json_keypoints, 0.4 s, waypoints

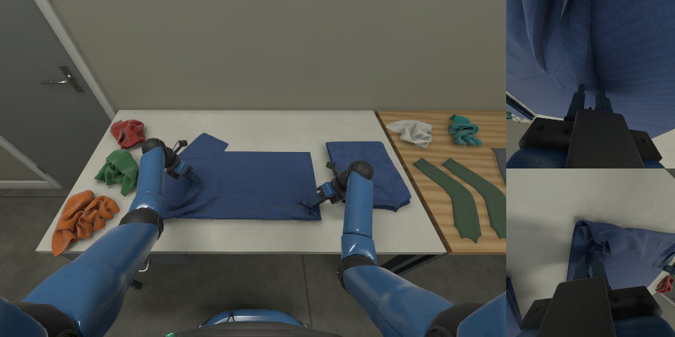R 540 -240 855, 1 47 -88, -36 82 44, 12. L 654 247 857, 9 -42 -90, 59 75 -29, 23. Base. Head 0 52. Camera 105 0 1624, 62 0 -79, 0 -100 0
{"right": {"points": [538.8, -296.8, 961.2, 545.4, -253.4, 848.4, 533.9, -227.4, 862.1]}, "left": {"points": [643.6, 297.7, 964.8, 666.9, 263.1, 850.3, 641.3, 230.6, 863.0]}, "base": [0.0, 0.0, 0.000], "head": [-0.002, 0.907]}

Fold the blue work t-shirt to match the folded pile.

{"right": {"points": [541.9, -328.4, 960.9, 550.6, -290.1, 845.5, 534.7, -254.1, 864.4]}, "left": {"points": [654.3, 318.0, 966.0, 683.1, 286.6, 851.7, 657.2, 253.6, 862.4]}, "base": [-0.1, -0.1, 0.000]}
